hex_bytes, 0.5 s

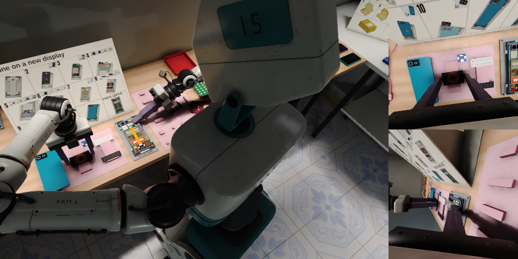R -135 811 605, -73 52 -45, 43 85 28, 0. L -306 813 436, 0 100 0, 84 0 54, 74. Base. Camera 1665, 10 81 58, 99 -12 0

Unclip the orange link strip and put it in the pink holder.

800800800800800800FFF7E0A7475A8008008007BF800800800
